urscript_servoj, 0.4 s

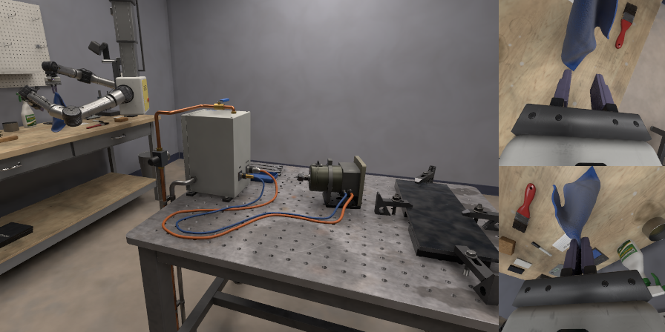R joints 107 2 -83 71 -76 102 -41, 525 75 278, 0 0 -100, 92 39 0, 4. L joints 63 47 -41 89 116 -95 -59, 537 247 183, -16 -75 -64, -98 20 0, 34. Torso joints 282. Base. Camera -427 2515 443, -18 -93 -31, -98 19 0
servoj([1.8738, 0.0333, -1.4556, 1.2426, -1.3213, 1.7819, -0.7235]) # right
rq_move(243) # right
servoj([1.0969, 0.8233, -0.7137, 1.5547, 2.0319, -1.6557, -1.0227]) # left
rq_move(163) # left
set_torso([0.282])
set_base([0.000, 0.000, 0.0000])

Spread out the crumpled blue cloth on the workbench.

servoj([1.8732, 0.0346, -1.4550, 1.2468, -1.3203, 1.7816, -0.7233]) # right
rq_move(255) # right
servoj([1.0642, 0.8521, -0.7039, 1.6396, 2.0197, -1.5875, -0.9515]) # left
